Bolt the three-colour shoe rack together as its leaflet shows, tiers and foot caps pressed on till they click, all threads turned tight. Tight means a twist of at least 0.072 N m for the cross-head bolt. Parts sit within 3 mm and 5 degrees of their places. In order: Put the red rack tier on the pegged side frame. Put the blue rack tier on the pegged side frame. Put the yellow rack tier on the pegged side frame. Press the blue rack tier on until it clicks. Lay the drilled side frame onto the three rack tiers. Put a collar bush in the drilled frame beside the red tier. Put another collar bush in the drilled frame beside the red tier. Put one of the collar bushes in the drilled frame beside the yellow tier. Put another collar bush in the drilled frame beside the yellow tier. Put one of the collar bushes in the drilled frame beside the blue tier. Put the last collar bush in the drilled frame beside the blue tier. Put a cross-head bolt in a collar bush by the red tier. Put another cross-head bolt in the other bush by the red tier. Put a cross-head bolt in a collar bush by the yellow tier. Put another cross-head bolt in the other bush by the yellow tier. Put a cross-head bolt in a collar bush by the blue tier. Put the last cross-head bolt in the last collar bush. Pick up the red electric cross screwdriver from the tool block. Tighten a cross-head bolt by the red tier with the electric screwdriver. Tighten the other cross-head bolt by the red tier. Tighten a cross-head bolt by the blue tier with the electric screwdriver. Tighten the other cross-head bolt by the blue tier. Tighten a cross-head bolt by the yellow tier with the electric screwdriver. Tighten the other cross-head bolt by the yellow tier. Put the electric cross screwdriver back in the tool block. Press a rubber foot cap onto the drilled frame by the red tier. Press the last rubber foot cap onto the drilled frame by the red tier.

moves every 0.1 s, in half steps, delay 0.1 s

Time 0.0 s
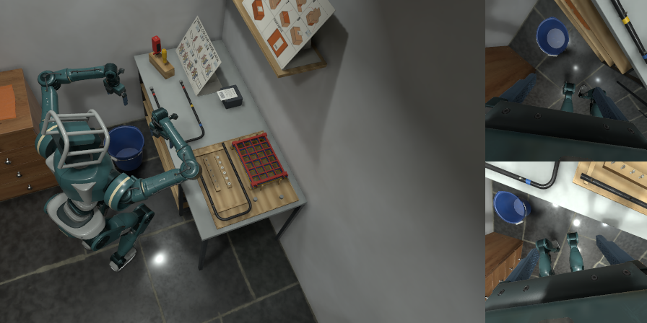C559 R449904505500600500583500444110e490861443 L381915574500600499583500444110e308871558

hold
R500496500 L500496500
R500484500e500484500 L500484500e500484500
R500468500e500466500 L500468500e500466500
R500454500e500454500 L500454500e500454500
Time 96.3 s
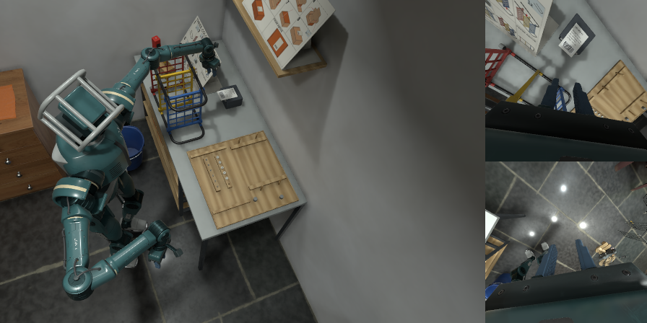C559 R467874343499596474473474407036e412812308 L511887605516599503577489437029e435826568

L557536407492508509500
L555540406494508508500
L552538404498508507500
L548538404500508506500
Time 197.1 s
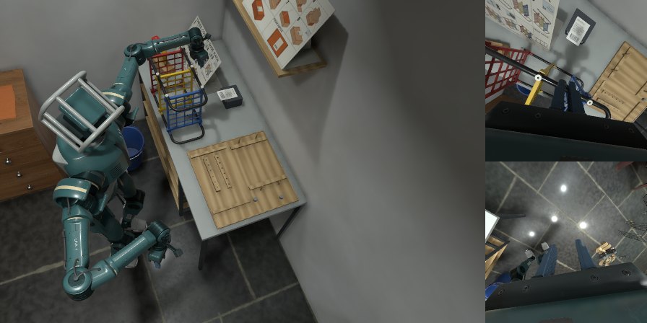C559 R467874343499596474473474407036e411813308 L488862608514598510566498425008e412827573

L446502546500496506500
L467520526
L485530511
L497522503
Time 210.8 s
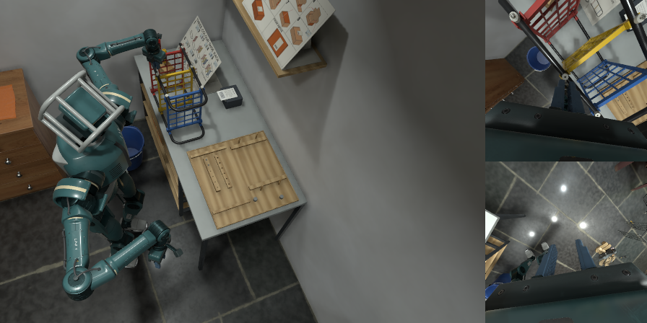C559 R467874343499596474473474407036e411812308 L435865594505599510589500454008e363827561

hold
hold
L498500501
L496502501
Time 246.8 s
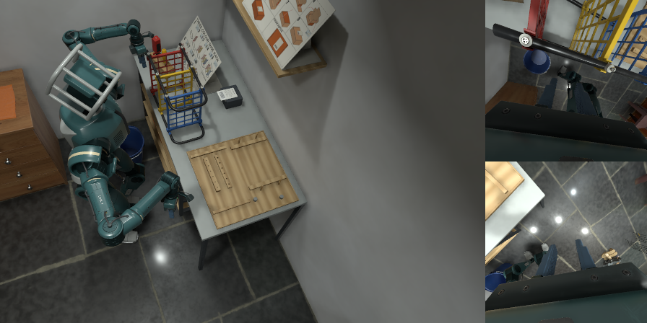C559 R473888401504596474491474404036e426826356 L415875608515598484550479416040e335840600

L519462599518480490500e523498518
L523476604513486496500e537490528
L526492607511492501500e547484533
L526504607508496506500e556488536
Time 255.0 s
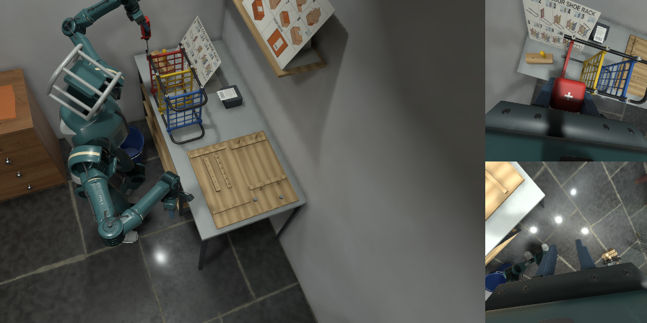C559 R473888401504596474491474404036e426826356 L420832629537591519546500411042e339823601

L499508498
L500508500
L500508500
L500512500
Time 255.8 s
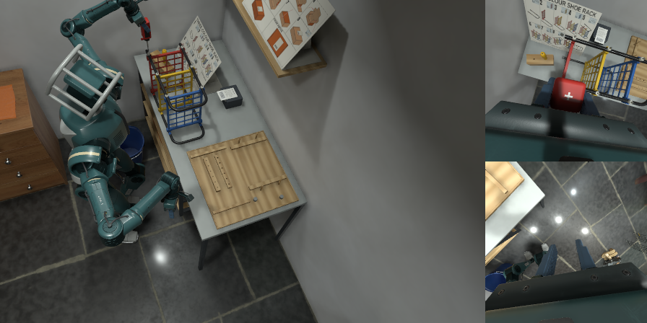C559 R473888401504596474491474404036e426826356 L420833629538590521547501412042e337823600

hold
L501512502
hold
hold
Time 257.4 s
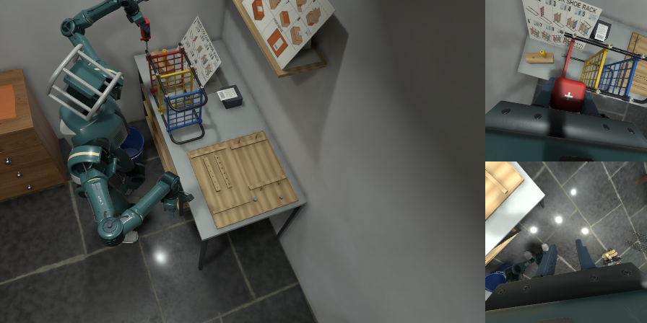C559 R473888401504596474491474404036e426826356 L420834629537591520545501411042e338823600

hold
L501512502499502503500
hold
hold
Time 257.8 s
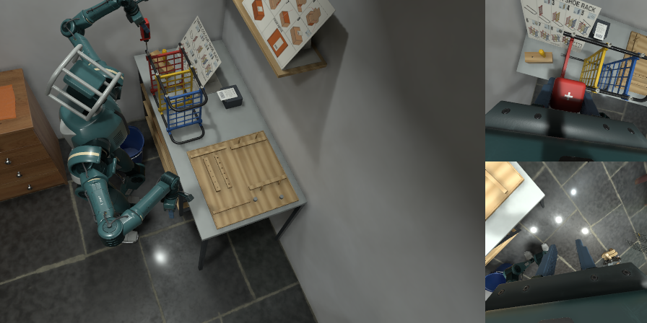C559 R473888401504596474491475404036e426826356 L420834629536591518544500410042e338823600

hold
hold
hold
hold
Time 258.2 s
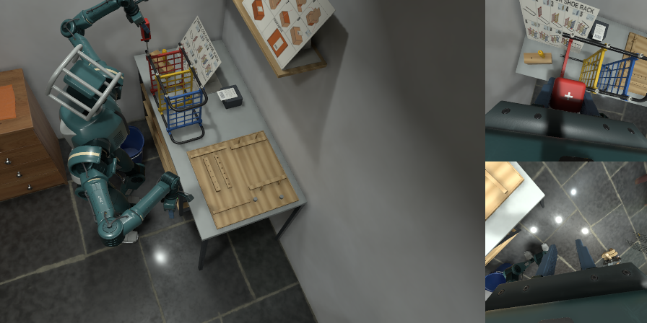C559 R473888401504596474491475404036e426826356 L420834628537591518544499410042e338824600

L505510503500502500500
hold
hold
hold
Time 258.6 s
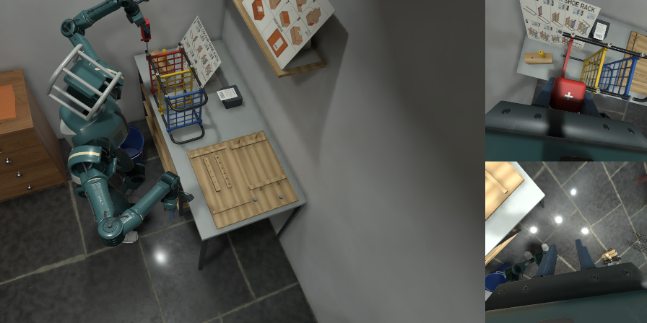C559 R473888401504596474491474404036e426826356 L420835629537591518544500410042e338824600

L503506501498502501500
L502504499
hold
L502502499
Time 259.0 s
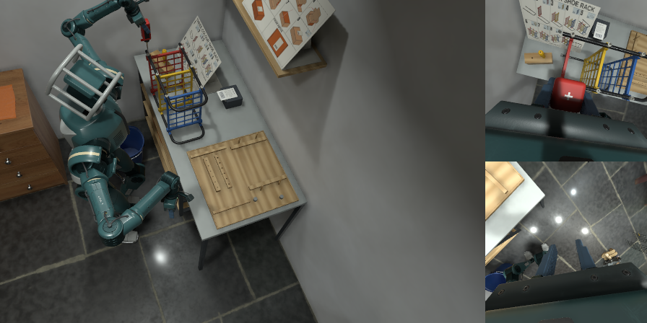C559 R473888401504596474491474404036e426826356 L420835629537591518543500410042e338824600

hold
hold
hold
L500502500499502498500
hold
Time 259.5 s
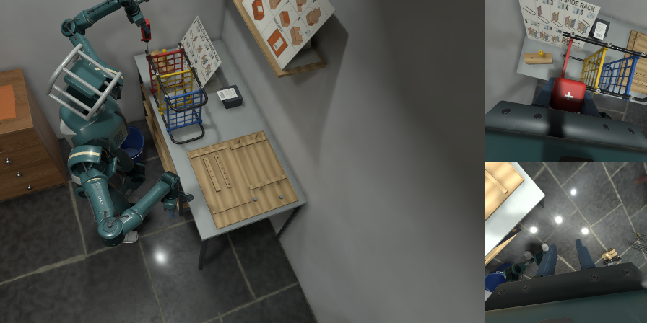C559 R473888401504596474491474404036e426826356 L421835629537591518543500410042e338824600

hold
L502500499
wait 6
L500502500498502501500
hold
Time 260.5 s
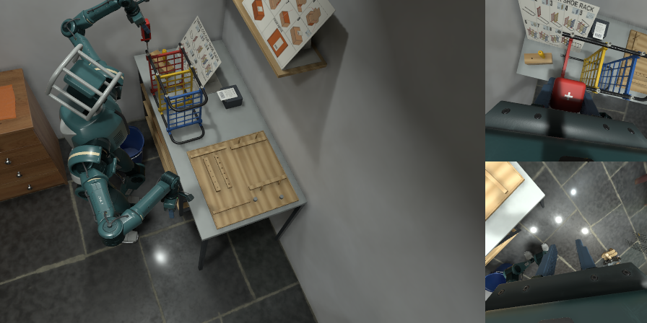C559 R473888401504596474491474404036e426826356 L421835629537591518542500409042e338824600

hold
hold
L502502499500502500500
hold
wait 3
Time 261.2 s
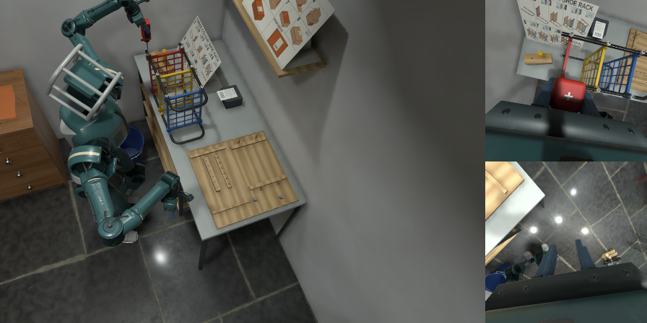C559 R473888401504596474491474404036e426826356 L421835629537591517541500409042e338824601

hold
hold
L500502500499502498500
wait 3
L500498500500500500500
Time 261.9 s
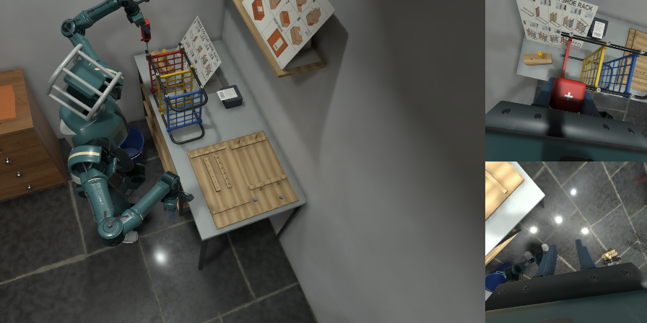C559 R473888401504596474491474404036e426826356 L420835629537591517541500409042e338824600

hold
hold
hold
hold
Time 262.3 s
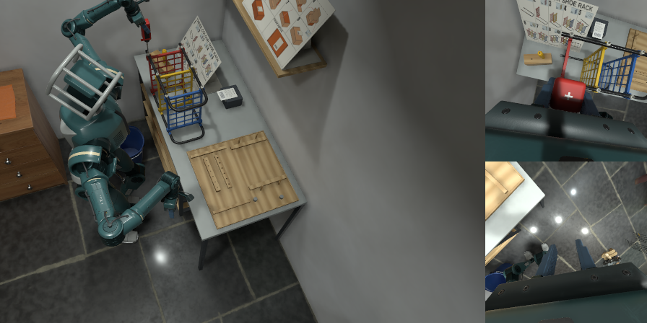C559 R473888401504596474491474404036e426826356 L421835629537591517541500409042e338824600

hold
hold
L500498500500494500500
L498498501500488500500
L498498501500486500500
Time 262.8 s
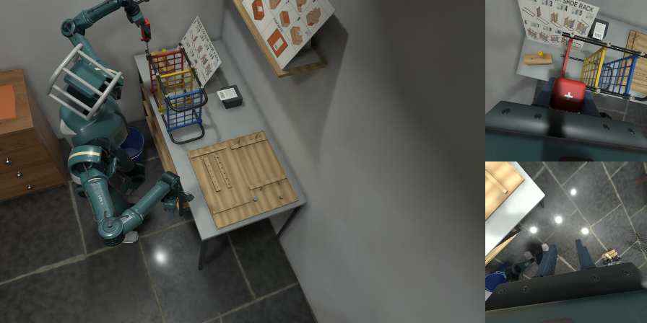C559 R473888401504596474491474404036e426826356 L421835629537591519544500410042e338824600

L498496501500488500500
L500494500501492502500
L500488500
L500474500
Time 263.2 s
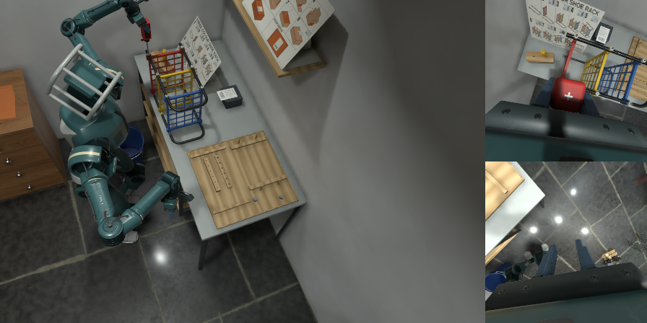C559 R473888401504596474491474404036e426826356 L420834629535591521550501413042e338822600

L503460501
L517464507503500495500
L534478514508500491500
L558492527513500487500
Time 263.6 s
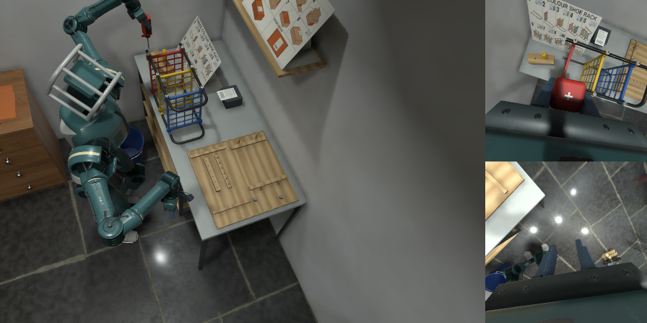C559 R473888401504596474491474404036e426826356 L424828631538590523550501413042e342820602

L576498538516502486500
L588492542515504493500
L591480543510506503500
L585482539506508506500
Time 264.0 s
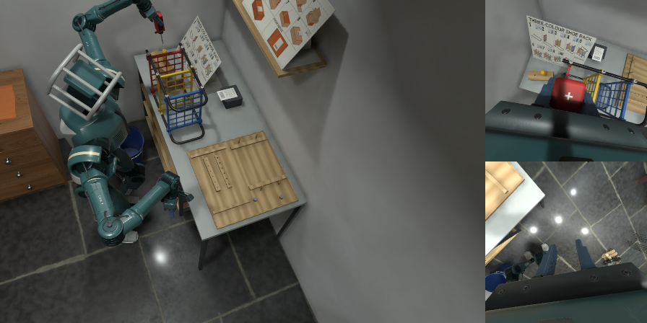C559 R473888401504596474491474404036e426826356 L439827638542586529548506413042e350820607

L580490536506510504500
L569498529504512505500
L556510521498516507500
L543512515494522506500
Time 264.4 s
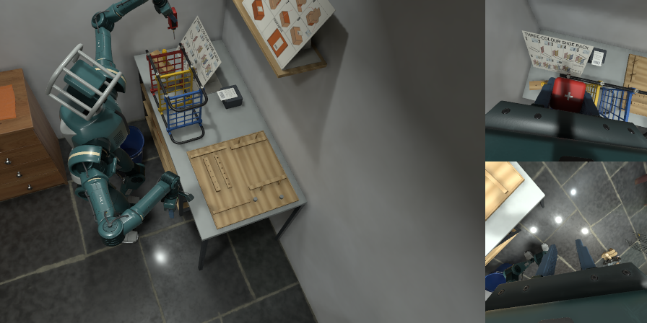C559 R473888401504596474491474404036e426826356 L456827645540588526540510409042e373820614

L535504511488526508500
L532496508485528507500
L535492503487524504500
L528498503492518501500
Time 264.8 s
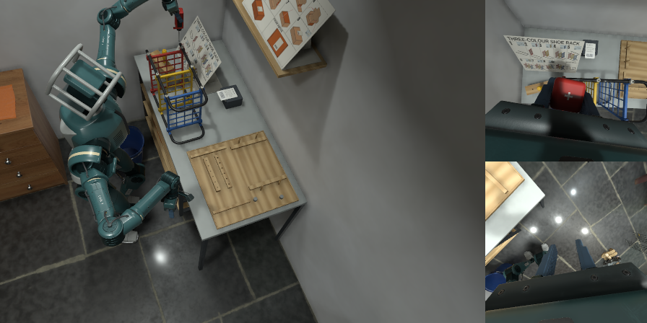C559 R473888401504596474491474404036e426826356 L462828648539591512524502403042e378813613

L516512503496510499500
L505516503
L501508502
hold
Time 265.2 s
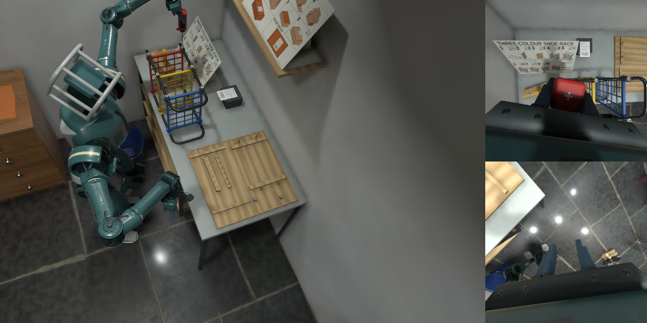C559 R473888401504596474491474404036e426826356 L465830649540591506518499402042e382811613

hold
hold
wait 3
L496502501
L494508502501500497500
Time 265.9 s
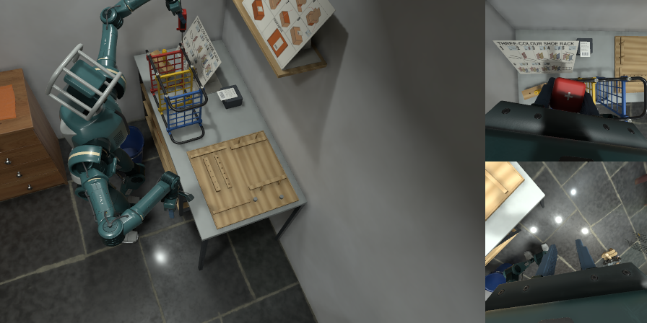C559 R473888401504596474491474404036e426826356 L465830648540591507518499402042e382811613

L494512502
L497512499
L499508498
L499508498
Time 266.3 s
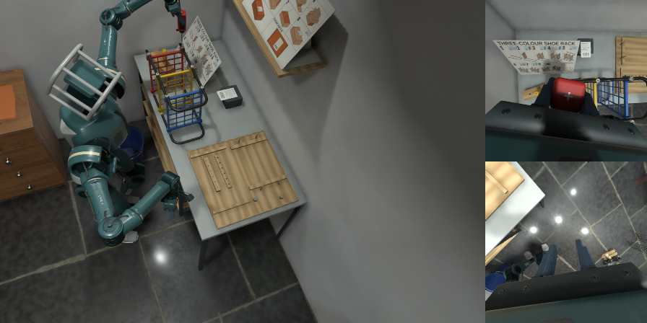C559 R473888401504596474491474404036e426826356 L464833649541591507518500402042e381815614

L498506501
L498506501
hold
hold
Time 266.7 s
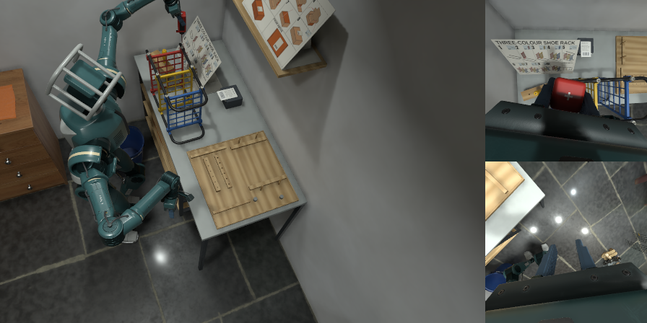C559 R473888401504596474491474404036e426826356 L464834649541591507518499402042e381816614

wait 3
L500504500
L500506500
hold
hold
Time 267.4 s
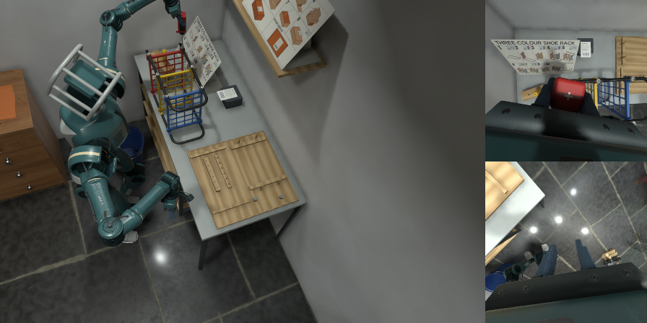C559 R473888401504596474491474404036e426826356 L464835649542591507518499402042e380817614

L498508501
L498510501501502502500
L498512501
hold
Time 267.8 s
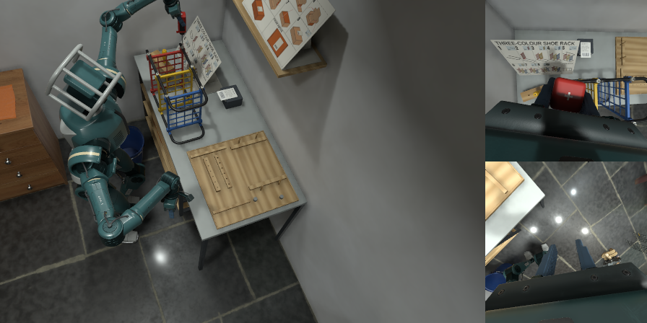C559 R473888401504596474491474404036e426826356 L464835648542590507517500401042e380818615

hold
L499512503499502504500
hold
hold
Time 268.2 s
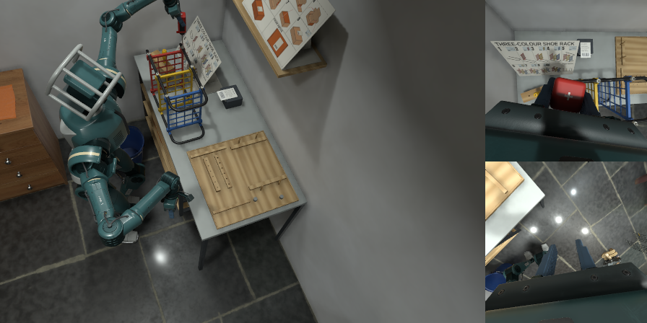C559 R473888401504596474491474404036e426826356 L464835648543590507516500401042e380818615

hold
L498512501497502505500
hold
hold
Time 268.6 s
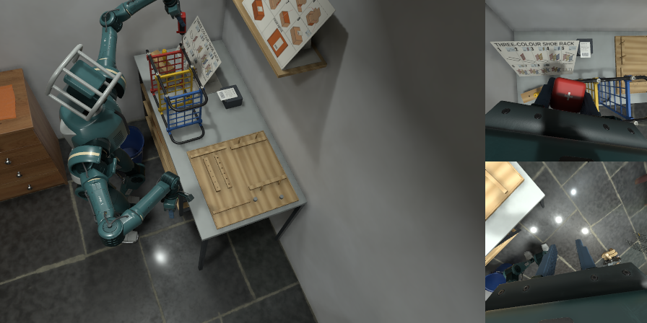C559 R473888401504596474491474404036e426826356 L464835648543590506515500401042e380818615

L498512501
L498512501499502504500
hold
hold
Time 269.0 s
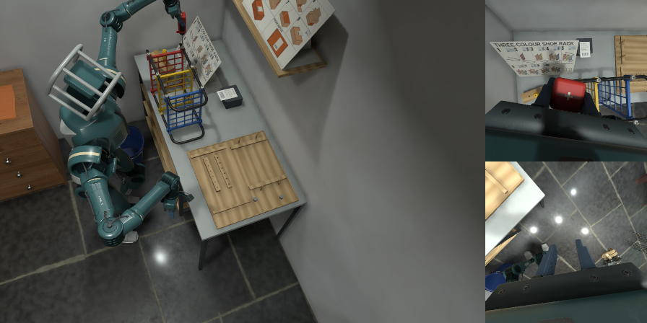C559 R473888401504596474491474404036e426826356 L464835648543590506514500401042e380819615

hold
L498512501
L498512501499502504500
L500510500
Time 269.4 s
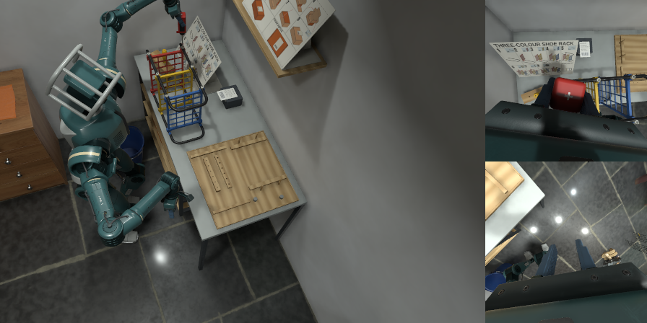C559 R473888401504596474491474404036e426826356 L464835648543590506514500401042e380819615

L499508503497502505500
hold
L498508501
hold
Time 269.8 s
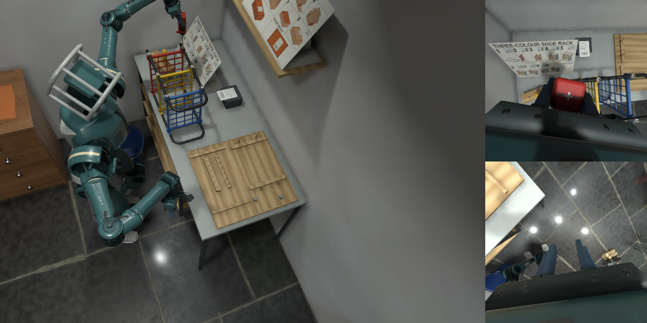C559 R473888401504596474491474404036e426826356 L464835649543590505513500401042e380818615

L498508501499502504500
hold
hold
L498508501499502503500
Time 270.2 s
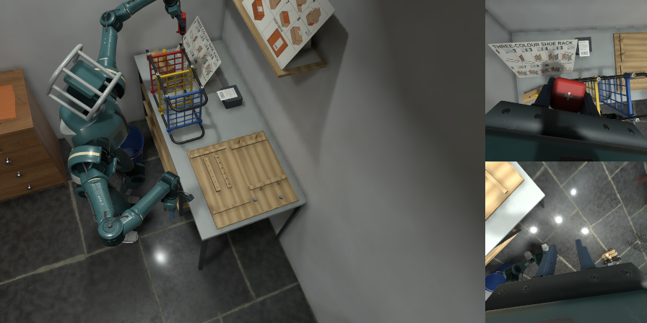C559 R473888401504596474491474404036e426826356 L464836648542590505512500401042e381818615

hold
hold
hold
hold
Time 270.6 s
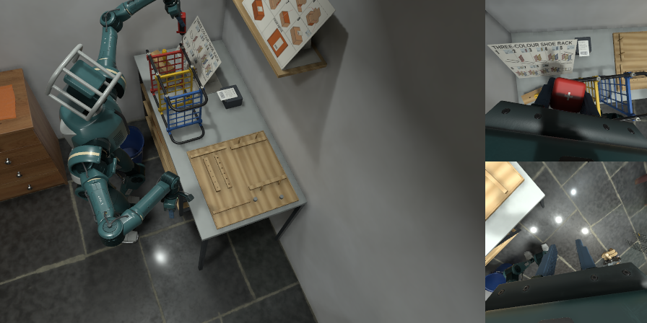C559 R473888401504596474491474404036e426826356 L464836648543590504511500401042e381818615

L498508501499502504500
hold
hold
hold
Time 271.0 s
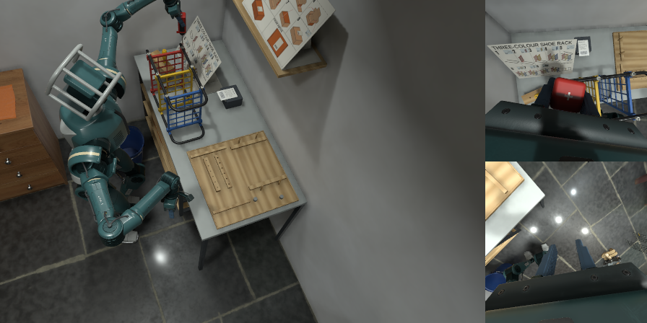C559 R473888401504596474491474404036e426826356 L464836648543590504510500401042e381818615

L498508501499502503500
hold
hold
hold
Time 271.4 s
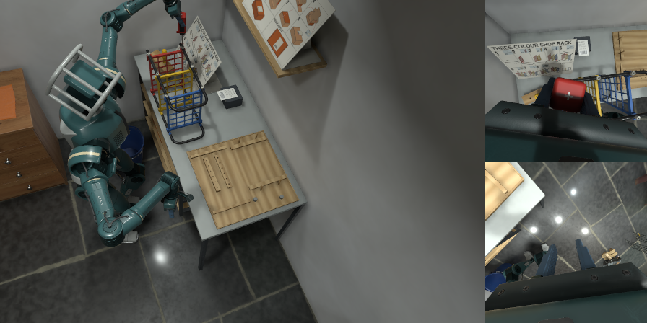C559 R473888401504596474491474404036e426826356 L464836648543590504509500400042e381818615

L500508500499502504500
hold
hold
hold
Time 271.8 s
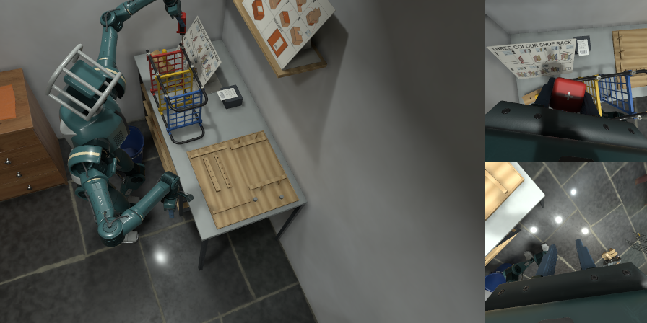C559 R473888401504596474491474404036e426826356 L464836648542590504508500400042e381818615

L498506501499502503500
hold
hold
hold
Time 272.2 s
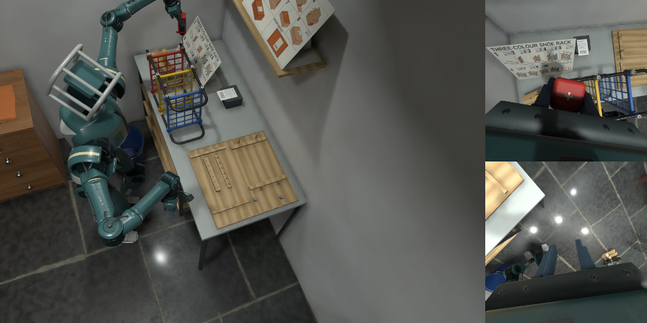C559 R473888401504596474491474404036e426826356 L464836648543590503507500400042e381818615

L500508500499502503500
hold
hold
hold
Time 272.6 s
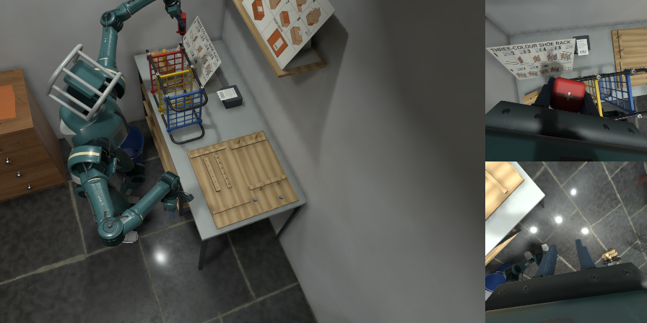C559 R473888401504596474491474404036e426826356 L464836648543590503507500400042e381818615

L500506500499502503500
hold
hold
hold
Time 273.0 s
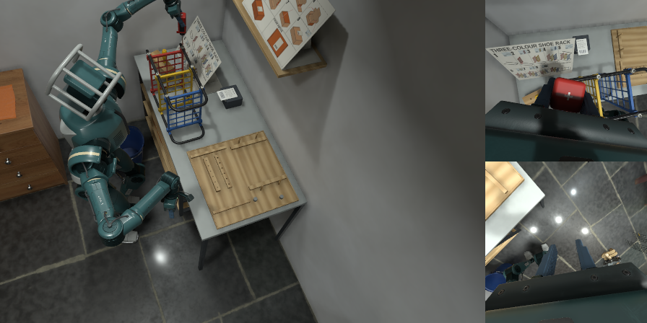C559 R473888401504596474491474404036e426826356 L464836648543590502506500400042e381818615

L498506501499502503500
hold
hold
L499506498
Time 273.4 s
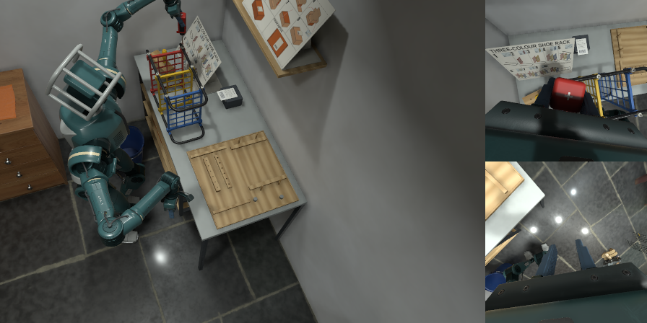C559 R473888401504596474491474404036e426826356 L464836648543590502505500400042e381818615

L499508498499502503500
hold
L500508500499502503500
hold
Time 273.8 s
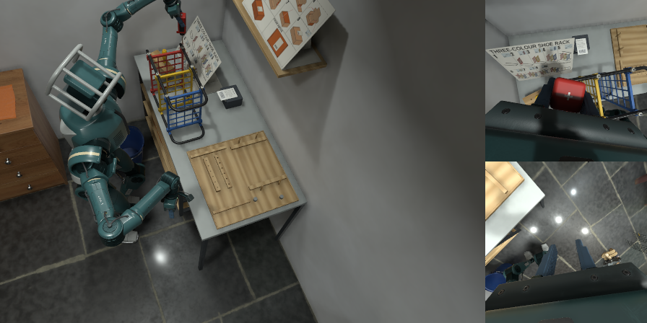C559 R473888401504596474491474404036e426826356 L464836648543590502504500400042e381818615

hold
L500508500499502503500
L501500502500500500500
hold
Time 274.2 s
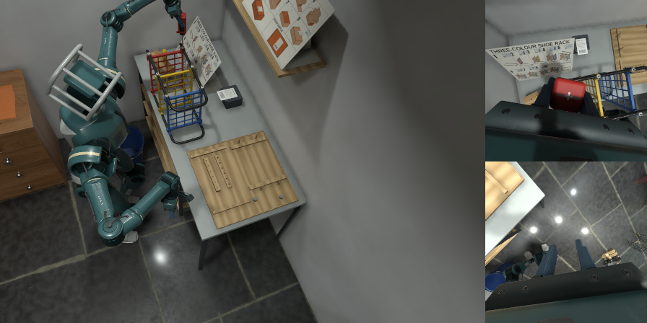C559 R473888401504596474491474404036e426826356 L464836648543590502504500400042e381818615

hold
hold
L500500500
hold
L500500500500498500500
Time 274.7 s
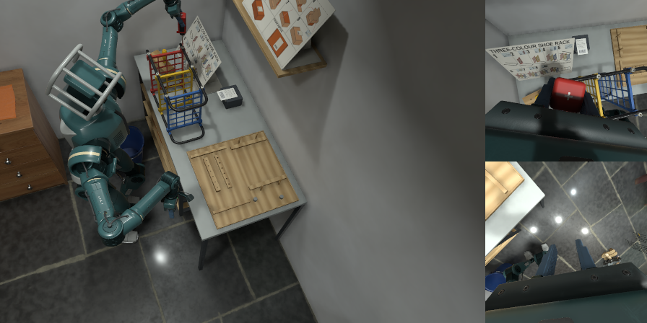C559 R473888401504596474491474404036e426826356 L464836648543590502505500400042e381818615

L500498500500490500500
L501498502500486500500
L501498502502486499500
L498496501502490499500
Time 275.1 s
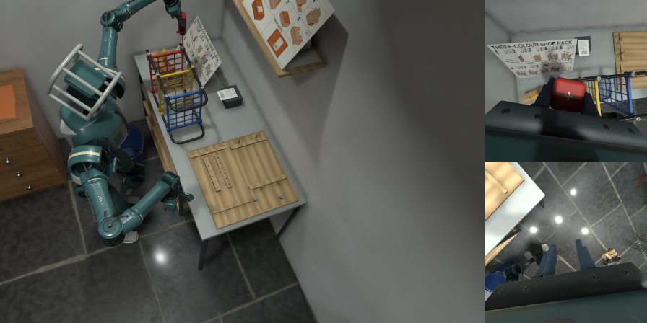C559 R473888401504596474491474404036e426826356 L464836649542591505512500401042e381818615

L498492501
L500478500
L501460497
L509456482499506498500
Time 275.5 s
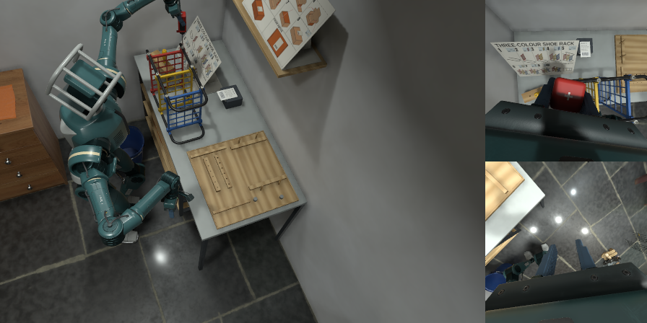C559 R473888401504596474491474404036e426826356 L464833649542590506515500401042e381817614

L518466465499510498500
L526486439499518496500
L534502413496526495500
L539504396496528495500
